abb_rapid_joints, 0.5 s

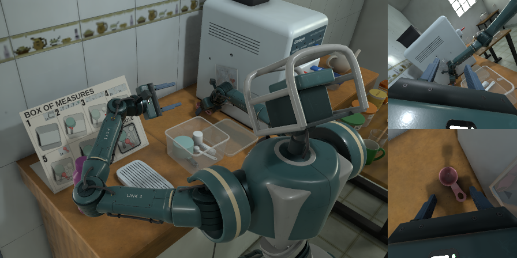R joints 66 16 -45 40 -141 60 14, 745 -244 21, 56 1 -83, 2 -100 0, 80. L joints 73 48 -62 91 -24 51 -122, 506 71 322, 2 -100 0, -61 -2 -79, 60. Torso joints 324. Base. Camera -400 607 956, 66 -46 -59, -53 -85 6
T_ROB_R: MoveAbsJ [66.0,15.8,-45.4,39.6,-141.2,59.9,14.2], vmax, fine, tool0;
T_ROB_R: g_MoveTo 79.6;
T_ROB_L: MoveAbsJ [73.1,47.9,-61.7,91.3,-24.0,51.4,-122.3], vmax, fine, tool0;
T_ROB_L: g_MoveTo 59.6;
Set_torso [324.4];
Set_base [0.0,0.0,0.0];

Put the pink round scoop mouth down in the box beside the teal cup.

T_ROB_R: MoveAbsJ [65.7,15.2,-45.6,37.9,-141.1,58.4,13.7], vmax, fine, tool0;
T_ROB_L: MoveAbsJ [73.1,47.8,-61.7,91.2,-24.0,51.4,-122.3], vmax, fine, tool0;
Set_base [0.0,0.1,0.0];
